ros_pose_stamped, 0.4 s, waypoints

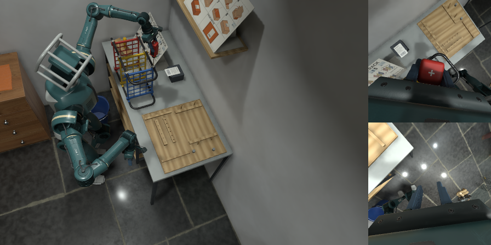R 367 -345 310, 3 -27 -96, -16 -95 26, 36. L 502 348 525, 36 -20 -91, -52 -85 -2, 42. Base. Camera 425 -958 1854, 15 49 -86, 99 -6 14
right_pose: {position: {x: 0.3671, y: -0.3451, z: 0.3101}, orientation: {x: 0.988, y: -0.075, z: 0.025, w: 0.132}}
right_gripper: {position: 0.0363}
left_pose: {position: {x: 0.5016, y: 0.3477, z: 0.5245}, orientation: {x: 0.941, y: -0.266, z: 0.206, w: 0.047}}
left_gripper: {position: 0.0419}
base: {forward: 0.0000, left: 0.0000, turn_left: 0.000}

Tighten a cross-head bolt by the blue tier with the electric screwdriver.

right_pose: {position: {x: 0.3676, y: -0.3450, z: 0.3103}, orientation: {x: 0.988, y: -0.075, z: 0.025, w: 0.133}}
left_pose: {position: {x: 0.5016, y: 0.3476, z: 0.5206}, orientation: {x: 0.940, y: -0.270, z: 0.201, w: 0.048}}
left_gripper: {position: 0.0320}
